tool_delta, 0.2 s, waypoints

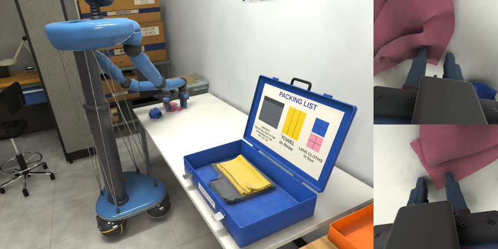R -86 830 2102, -3 100 2, -67 -3 74, 31. L -221 829 2055, 0 100 3, -6 3 -100, 30. Base. Camera 850, -3 43 90, 100 7 0

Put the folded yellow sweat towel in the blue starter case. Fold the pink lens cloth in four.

R501500507500499500500 L499500508 B500500500
